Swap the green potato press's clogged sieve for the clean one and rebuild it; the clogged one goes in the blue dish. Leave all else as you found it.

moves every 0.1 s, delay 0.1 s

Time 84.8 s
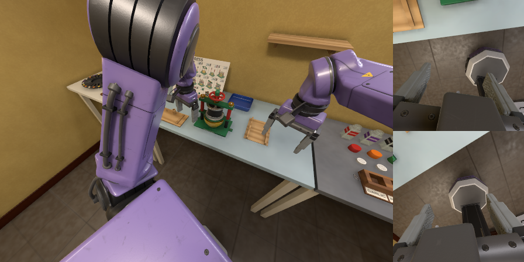C548 R568585315500600500570500428094e578524232 L488603367500600500570500428094e487508293 E545548

hold
R500497500 L500497500
R500490500e500491500 L500490500e500491500
R500480500e500482500 L500480500e500482499
R500472500e500474500 L500472500e500474499
R500470499e500471500 L500470499e500472499
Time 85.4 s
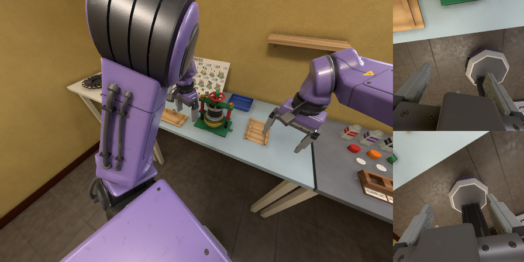C548 R567584315500600500570500428094e578524231 L488602367500600500570500428094e487508293 E545548

R500474499e500472500 L500474499e500472501
R500482500e501479500 L500482500e500479502
hold
hold
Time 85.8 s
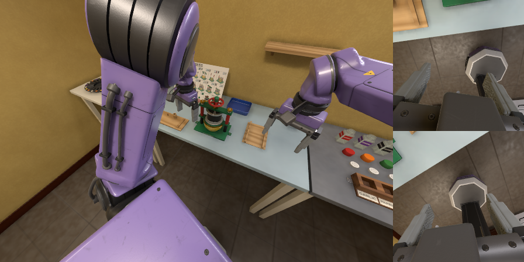C548 R568584315500600500570500428094e578524232 L488602368500600500570500428094e487508293 E545548

hold
hold
hold
hold
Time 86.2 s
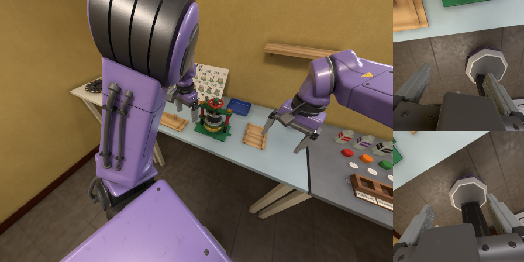C548 R568585315500600500570500428094e578524232 L488603367500600500570500428094e487508293 E545548

R500500500501500499500
R502500502502501498500
R504499505504502496500
R506498509507502494500
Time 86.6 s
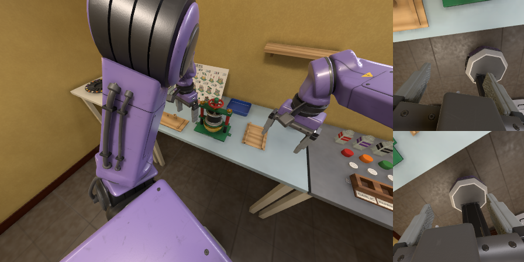C548 R568585315502600502569500428094e578524231 L488603367500600500570500428094e487508293 E545548

R508496513510503491500
R508494517513503489500
R508491521517504488500e500494493
R507488526521504488500e501494492
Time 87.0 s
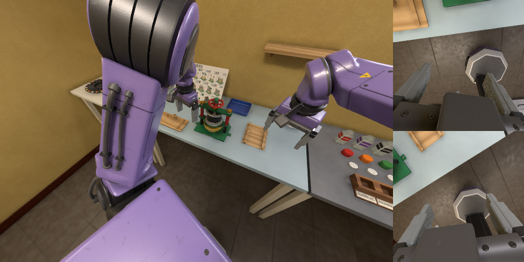C548 R570583319511599512567501426094e577523230 L488603368500600500570500428094e487508293 E545548

R504482530525503488500e502493490
R499476533528502489500
R491471535531499491500
R481465536534497493500
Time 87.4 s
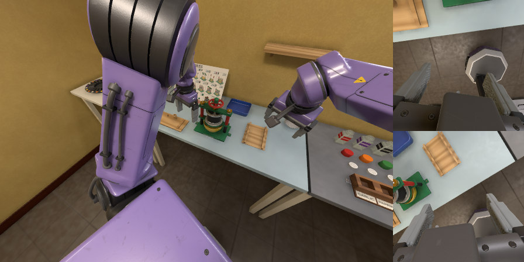C548 R571578329525590537565513425094e577521228 L488603368500600500570500428094e487508293 E545548

R469459535537493496500
R459456532538488499500
R452455526538483502500
R446459517535478504500
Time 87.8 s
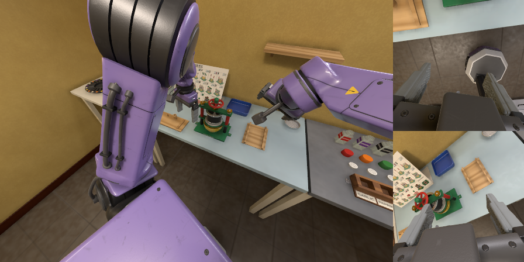C548 R562565340524567570572537441094e576517224 L488603367500600500570500428094e487508293 E545548

R445463509531476509500e508495482
R450467503526478516500e511498484
R458471498519480523500e512500486
R463475493513481528500e515503487
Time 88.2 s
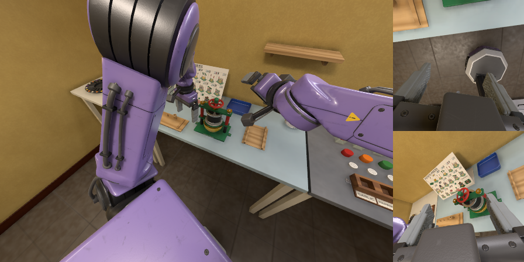C548 R546553344499539592576560475094e578515218 L488603368500600500570500428094e487508294 E545548

R463482486507479529500e516504488
R463489479501478528500e517505488
R463496471495477526500e517506488
R465504464488476524500e516506488
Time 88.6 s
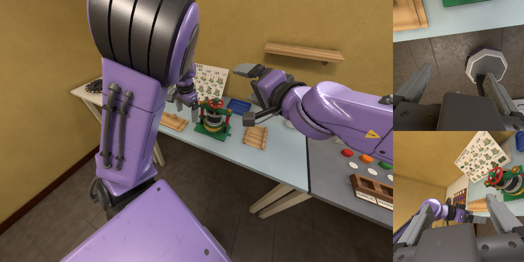C548 R533547340468527591557582496094e582516214 L488603368500600500570500428094e487508293 E545548

R469513458483477521500e516506488
R475522453477478517500e515506488
R482529449473481512500e515507488
R489535446469483508500e514507488
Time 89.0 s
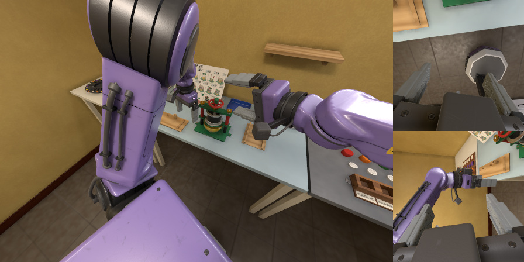C548 R523551326440531574538592492094e587518210 L488603368500600500570500428094e487508294 E545548

R497540445466487503500e513507488
R505544445464491499500e512507489
R514547446463495495500e511507489
R523547448463499491500e511507489
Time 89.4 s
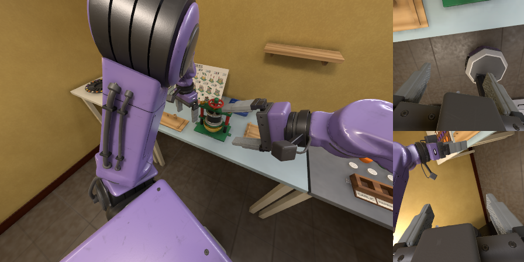C548 R522564309430551550537586464094e592520206 L488603368500600500570500428094e487508294 E545548

R530546451464503487500e510507490
R536544454466507484500e510507490
R541541458469510482500e509506490
R545537462473512480500e508506491
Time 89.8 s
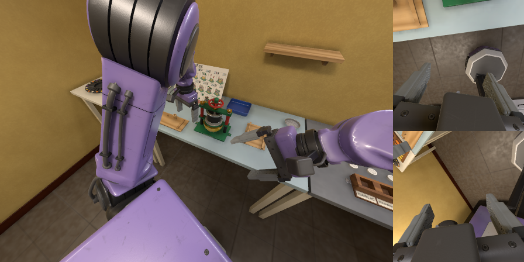C548 R531578293439575527545560434094e595522202 L488602368500600500570500428094e487508293 E545548

R547533466476514479500e508505491
R548528470479515479500e507505492
R547524474482516479500e506505493
R545519478485516480500e505505494
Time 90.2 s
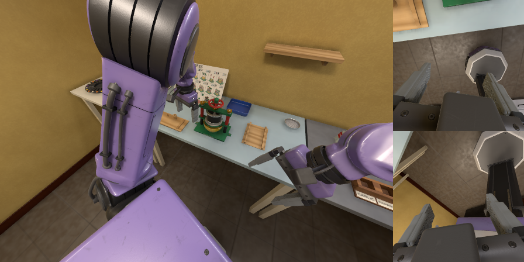C548 R546589282461591512543530415094e598524199 L488603368500600500570500428094e487508294 E545548

R543515481488515480500e504504495
R540511484491513481500e504503496
R536509486493511482500e503503497
R531506489495509484500e502502498
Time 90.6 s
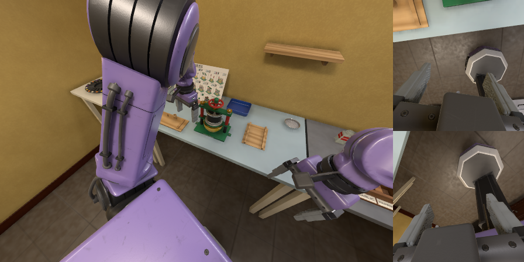C548 R559594276482598504533510406094e600526197 L488603368500600500570500428094e487508293 E545548

R526504492496507486500e501502499
R520502495497506489500e501501500
R514501496498504492500e501501501
hold
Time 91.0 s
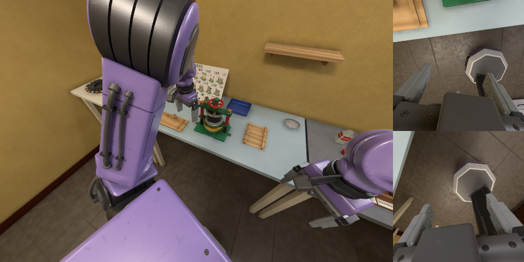C548 R568595273498600500525501403094e601527196 L488603368500600500570500428094e487508293 E545548

hold
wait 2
L500500499
L500502497499500500500
L501505492496499502500
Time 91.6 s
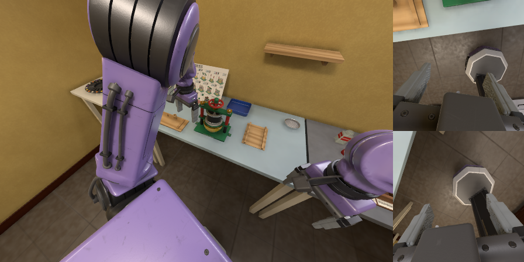C548 R569595272500600500525500403094e601527196 L488603367500600500570500428094e487508294 E545548

R500500500 L502510483492499504500e499501504
L503514473488498506500e497501506
L502518464484498509500e494501509
L500519455481497513500e495501511
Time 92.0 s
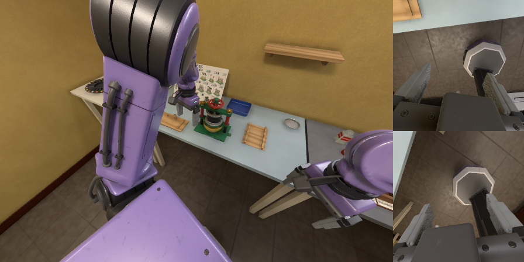C548 R569595272500600500525500403094e601527196 L489606362496600491571497429094e487508294 E545548

L498519449479498518500e495502514
L495515444479498522500e494502515
L491510444480500527500e492503517
L486504446483502531500e491503518
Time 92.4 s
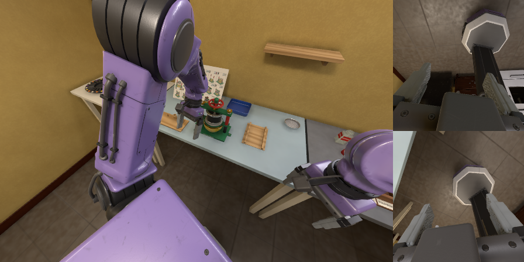C548 R569595272500600500525500403094e601527196 L488612343474591467574497432094e484509299 E545548

L483498451487506535500e490505521
L482496452491510536500e486506526
L485498446491516532500e478509535
L489500439490520524500e469513543
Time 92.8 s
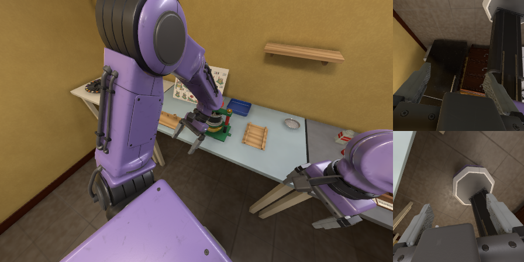C548 R569595273500600500525500403094e601527196 L483612329443572460567513427094e482510304 E545548

L492499438491524515500e461518548
L495496446496526507500e457523549
L508496463505524497500e461527545
L536500483516516486500e474528538
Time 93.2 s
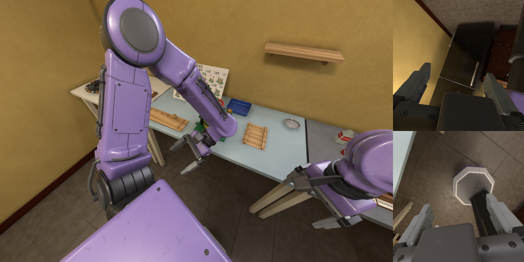C548 R569595272500600500525500403094e601527196 L480611310422557474542517411094e471515318 E545548

L567504498523505475500e489527531
L589502503525495467500e499526526
L597495503522489463500e502524522
L595486500518484462500e502523520
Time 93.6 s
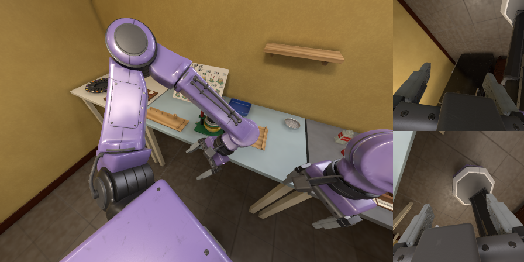C548 R569595272500600500525500403094e601527196 L504612308443582498544529415094e466525331 E545548

L588479499513482464500e501521517
L578473498509481466500e500520515
L568471499505481470500e499518513
L557470500502483474500e498515511
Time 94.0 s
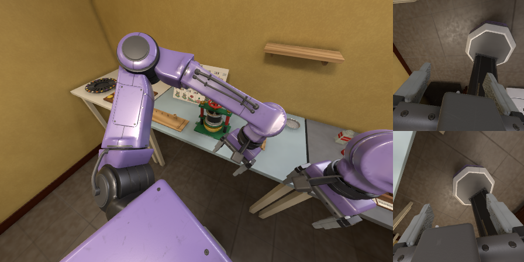C548 R569595272500600500525500403094e601527196 L528605308473596502566520427094e467530335 E545548

L545473501500485478500e498512509
L533478501500488483500e498509507
L521485501499492489500e498506504
L512491500500495494500e499504502
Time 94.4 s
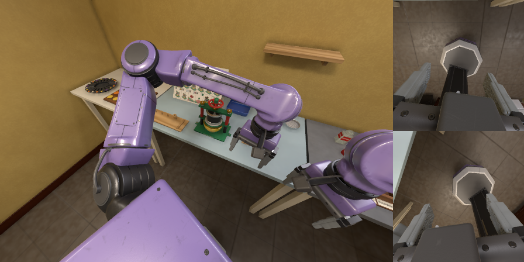C548 R569595273500600500525500403094e601527196 L543596308498600500580502440094e466534338 E545548

Le500502501
hold
hold
hold
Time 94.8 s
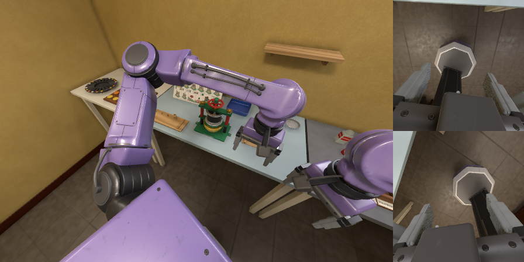C548 R569595273500600500525500403094e601527196 L545595308500600500581500442094e466535338 E545548

hold
B501500503
B502500510
B503500521
L499500501 B505500532
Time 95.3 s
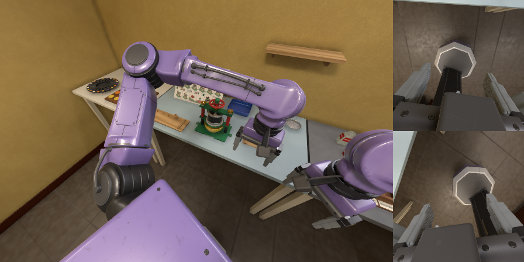C548 R569595273500600500525500403094e600527196 L545595308500600500581500442094e467535339 E545548

B507500542
R499500502 B508500551
B509501560
L499500501 B511501568
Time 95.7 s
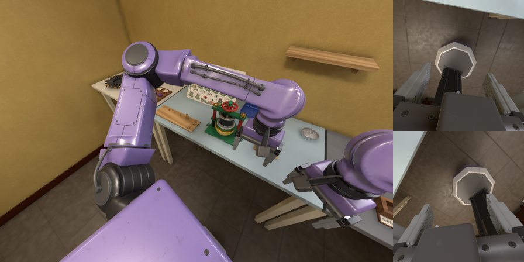C548 R569595273500600500525500403094e600527193 L544595308500600500581500442094e468535338 E545548

B512501574
R499500501 B513501578
B514501583
B514501587
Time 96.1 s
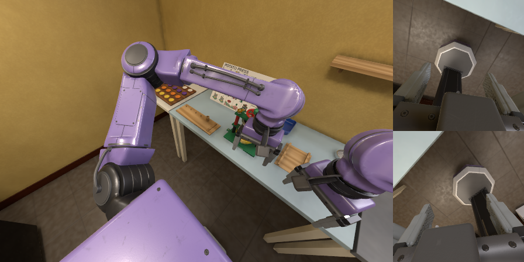C548 R569595273500600500525500403094e599527193 L544595308500600500581500442094e469535338 E545548

B514501589
B514501589
B515501589
B515501587
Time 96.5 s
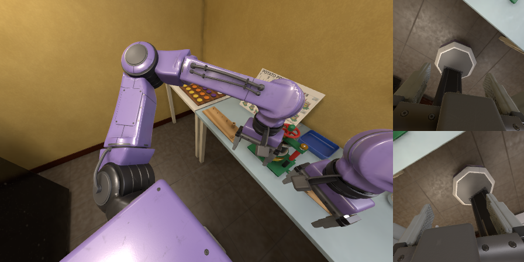C548 R569595273500600500525500403094e599527193 L544595308500600500581500442094e469535338 E545548

B514501584
B513501580
B512501575
B511501568
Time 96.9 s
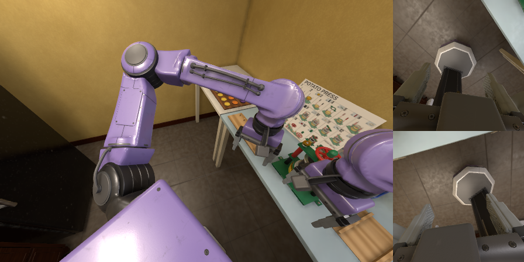C548 R569595273500600500525500403094e601527196 L544595308500600500581500442094e466535338 E545548

B510501559
B508501551
B507501542
B505501533
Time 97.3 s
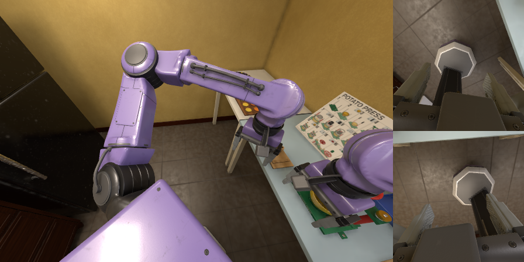C548 R569595273500600500525500403094e601527196 L544595308500600500581500442094e466535338 E545548

R500499498 L500500499 B504500522
L501500499 B502500512
R501500498 B504500500
B512500487
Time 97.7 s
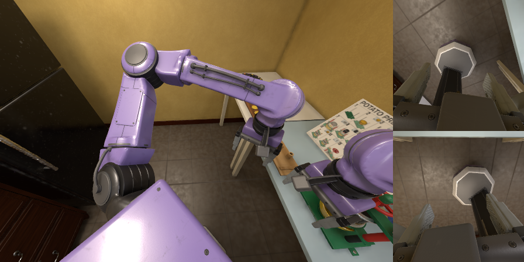C548 R569595273500600500525500403094e601527196 L544595308500600500581500442094e466535338 E545548

B525500471
R503501501 L504501501 B538499455
B550498442
L506502501499501500500 B559497432
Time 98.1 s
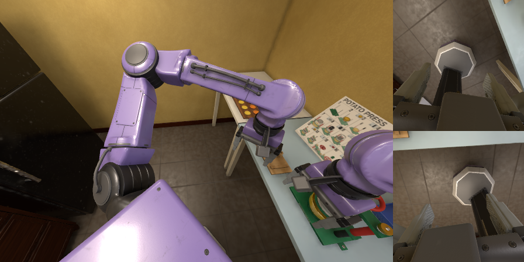C548 R569595272501600500525500403094e602527196 L545595308500600500581500442094e468535338 E545548

B566496426
R502500499 B569495420
B571494418
B570494420
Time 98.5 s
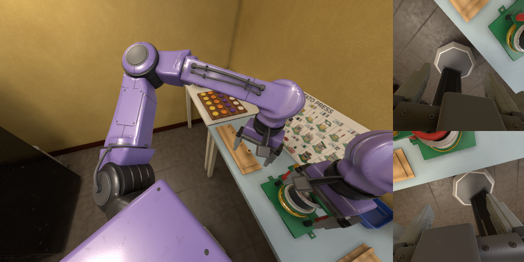C548 R569595272500600500525500403094e601527195 L545595308501600500581499441094e467535338 E545548

B566495426
B559496435
B551497444
L497498498 B540497456
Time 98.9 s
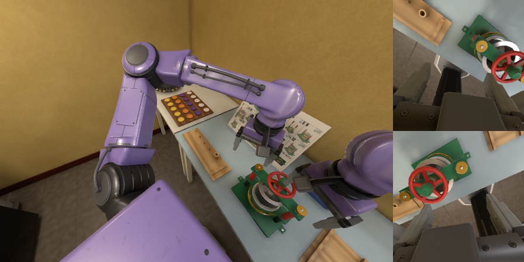C548 R569595272500600500525500403094e599527195 L545596308500600499581500441094e461535335 E545548

B528498470
L497499499 B514499486
R496499499
L495499499
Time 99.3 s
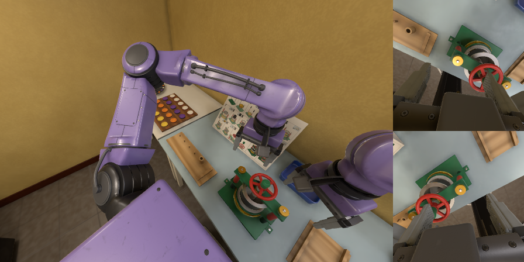C548 R569596272500600500525500403094e599527195 L544596308500600500581500441094e465535338 E545548

hold
hold
L502500501500499501500
hold
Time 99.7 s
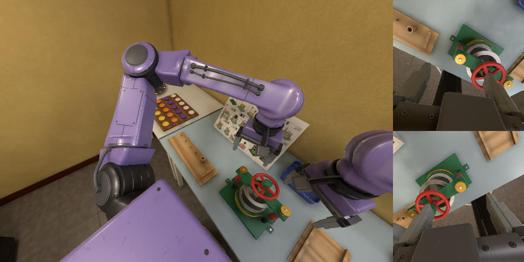C548 R569595273500600500525500403094e601527196 L545595308501600500581499441094e466535339 E545548

hold
hold
hold
hold
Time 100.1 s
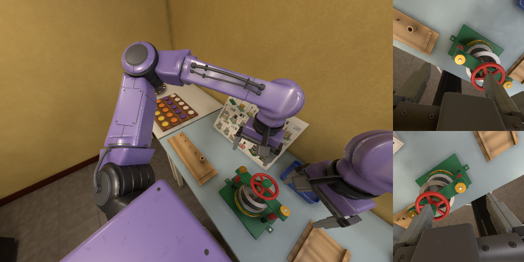C548 R569595273500600500525500403094e601527196 L544595308500600500581500442094e466535338 E545548

hold
B500500500 E496500
E478500
E447501
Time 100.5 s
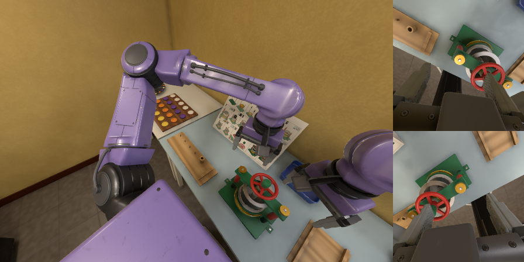C548 R569595273500600500525500403094e601527197 L544595308500600500582500442094e465535338 E545548

E411501
E380502
E362502
E361502
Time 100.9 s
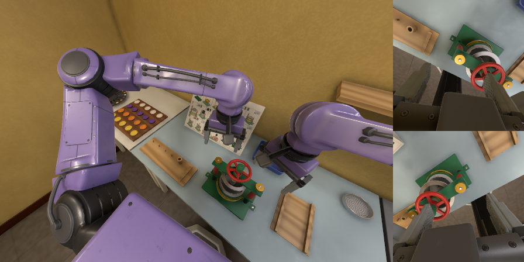C548 R550595294500600500556500417094e606527233 L515595319500600500596500473094e431535321 E526548

E375501
E405501
hold
hold
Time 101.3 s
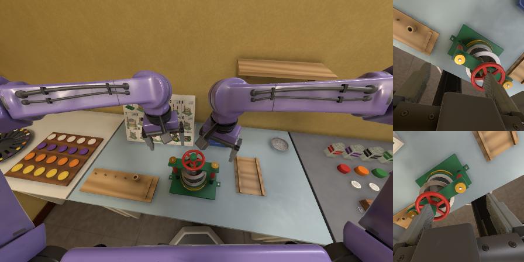C549 R513595311500600500589500454094e592526283 L471595316500600500598500522094e396534278 E497549

hold
hold
hold
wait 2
R500503500500502500460 L500503499500497500460
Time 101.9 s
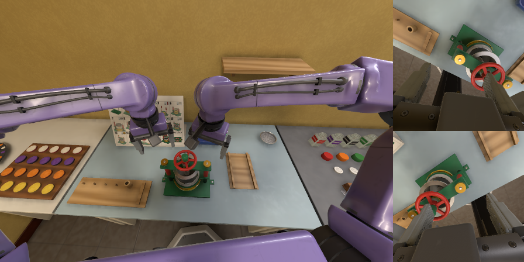C549 R509595311500600500591500459094e588526289 L466595314500600500596500527094e393534272 E494549

R501507499500505500460 L501507499500494500460
R501514498500510500460 L502514498500489500460
R502519498500515500481 L503519497500484500481
R503523497500518500500 L504524496500481500500
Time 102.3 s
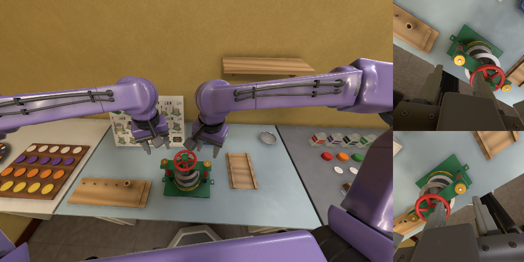C549 R509598311500600500588500453039e588526289 L466597314500600500594500534040e394534272 E494549

R503524498500518500500e498501502 L504524496501480500500e503501504
R502520498500515500500e499502503 L503521497501483500500
R502515499500511500500 L503515497501487500500
R501508499 L501509499500492500500
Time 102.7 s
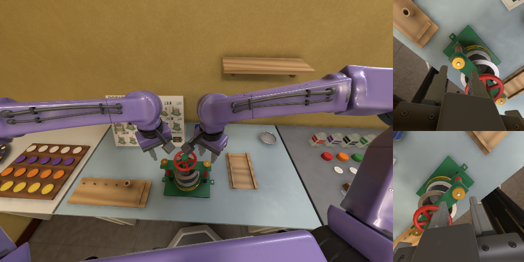C549 R510605310500600500578500437039e587526289 L467605313500600500585500553039e395534273 E494549

R501504499500503500500
hold
hold
hold
R499504500 L500503499
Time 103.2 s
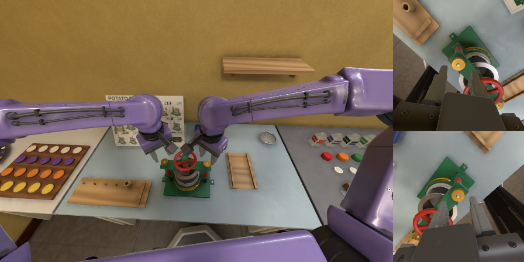C549 R510606310500600500575500434039e587527289 L467607313500600500582500557039e395534273 E494549

R499508500 L501508499
R499515499 L501515499
R499520500 L501520500
R499522500 L500521500
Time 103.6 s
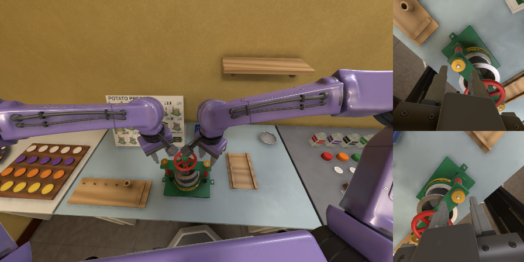C549 R510609310500600500575500434039e587527290 L467609312500600500582500557039e395535274 E494549

R499520500e497508508 L500521500e499510507
R499519500 L500519500
R500518499 L500518499
R500516500 L500516500
